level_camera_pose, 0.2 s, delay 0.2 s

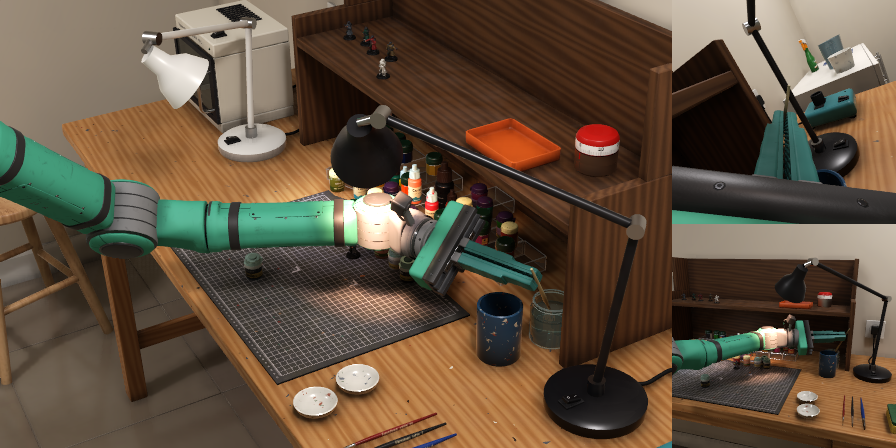R 230 850 1276, 75 -3 -67, -53 58 -61, 3. Camera 1752, -2 51 86, 100 5 0
R557712569575497433447558439003

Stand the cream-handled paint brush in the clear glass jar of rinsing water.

R561716574571500429436543436000
